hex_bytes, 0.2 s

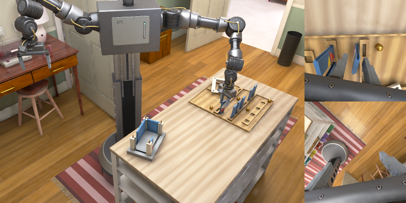R -550 696 1172, 0 100 0, -98 0 -22, 110. L 491 1048 1374, 0 100 0, -57 0 82, 35. Base. Camera 1141, 2 61 79, 100 -3 0

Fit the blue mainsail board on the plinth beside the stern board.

8008008008008008000008007FF807800800800ADE800800800
